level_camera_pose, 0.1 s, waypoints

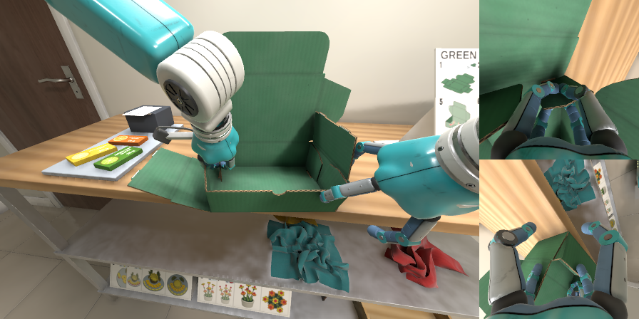R 185 172 180, -1 82 57, -99 6 -9, 91, tips 0 -52 123, 51 0 123, 0 53 123, -50 0 123. L -46 196 309, -3 84 55, -73 -39 56, 1, tips 0 7 123, 7 0 122, 0 -8 123, -7 0 122. Base. Head 12 32. Camera 239, 0 52 85, 100 0 0
R546543295499582557401506491091t500500500i500500500m500500500r500500500 L488549327497584555427461556001t500500500i500500500m500500500r500500500 B500500500 E500500

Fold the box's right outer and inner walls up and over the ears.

R546543295499582558401505491090t500501500r495500500 L490551327492583555422460549000t500477483i471500476m500530475r529500477 E499500
